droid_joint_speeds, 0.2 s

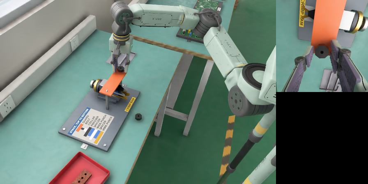R joints 50 103 -78 96 -76 100 -58, 739 -6 147, 0 0 -100, 96 27 0, 36. Torso joints 614. Base. Camera 344 685 806, 28 -64 -71, -89 -46 6

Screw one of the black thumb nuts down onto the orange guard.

[-0.03, -0.12, 0.09, -0.03, -0.08, 0.10, -2.11, 0.70, 0.000, 0.000, 0.000, 0.00]
